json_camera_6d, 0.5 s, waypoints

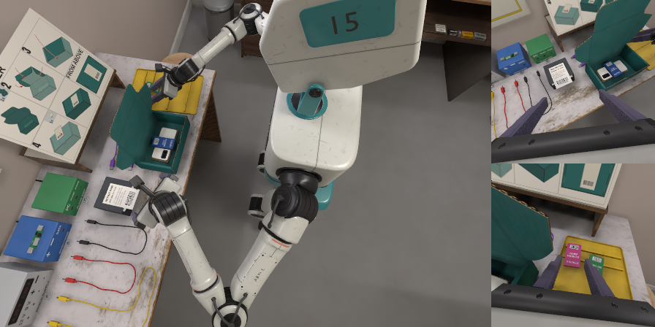R -404 -296 1087, -75 20 63, 2 -95 32, 56. L -300 103 789, -50 1 87, 50 -82 29, 128. Base. Camera 1792, 2 -33 -94
{"right": {"position": [-0.404, -0.296, 1.087], "rotation": [-0.658, -0.254, -0.709, 0.018, -0.947, 0.322], "gripper": 0.056}, "left": {"position": [-0.300, 0.103, 0.789], "rotation": [-0.710, -0.577, -0.403, 0.499, -0.817, 0.290], "gripper": 0.128}, "base": [0.000, 0.000, 0.000]}

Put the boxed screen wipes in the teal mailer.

{"right": {"position": [-0.450, -0.288, 1.110], "rotation": [-0.657, -0.255, -0.709, 0.019, -0.946, 0.322], "gripper": 0.056}, "left": {"position": [-0.300, 0.103, 0.789], "rotation": [-0.709, -0.578, -0.403, 0.501, -0.816, 0.289], "gripper": 0.128}, "base": [0.000, 0.000, 0.000]}
